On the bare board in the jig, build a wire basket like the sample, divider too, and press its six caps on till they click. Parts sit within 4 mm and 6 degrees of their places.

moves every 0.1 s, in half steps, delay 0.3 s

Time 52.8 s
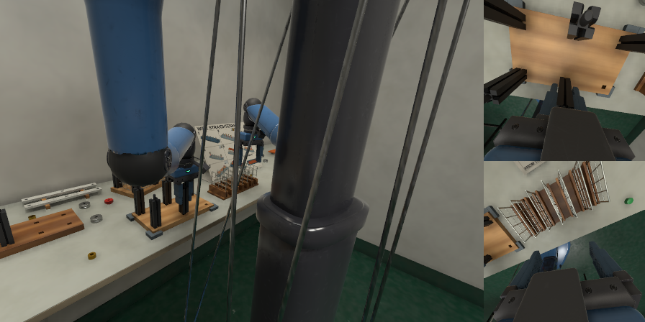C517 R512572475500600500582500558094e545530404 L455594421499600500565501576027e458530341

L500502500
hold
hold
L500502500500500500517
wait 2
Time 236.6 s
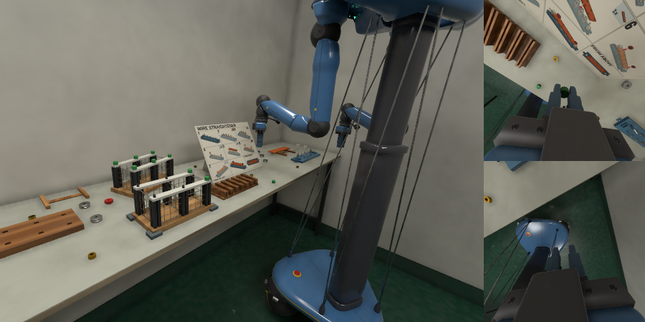C517 R659572588500600500582500557019e686528514 L526568541500600501519498598017e585530490

L433500406
L437500405
L441500404
L443500401
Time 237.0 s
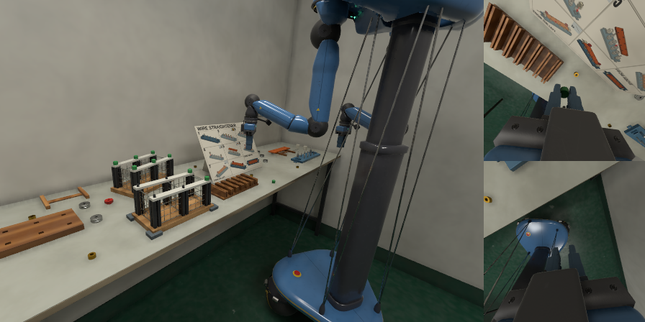C517 R659572588500600500582500557019e686528514 L511568521500600501519499598017e583530494

L445500401
L444500399
L444500399
L444500399
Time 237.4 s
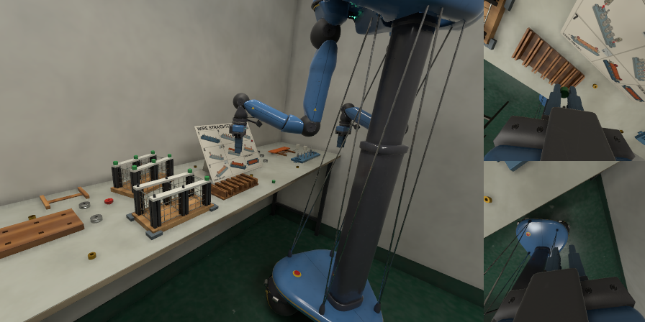C517 R659572588500600500582500557019e686528514 L498568500500600501519499598017e575530496

L446500400
L446500400
L444500399
L446500399
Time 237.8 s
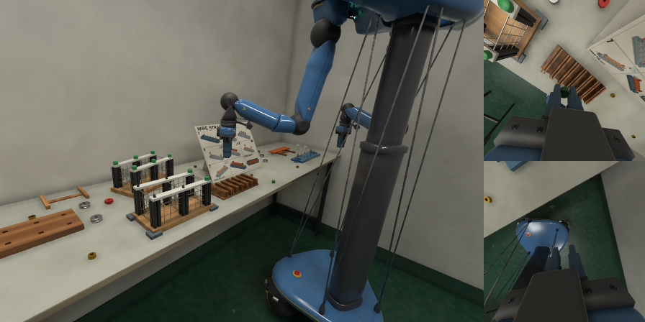C517 R659572588500600500582500557019e686528514 L486568479500600501519499598017e562529493

L446500400
L446498400
L446498400
L448500404
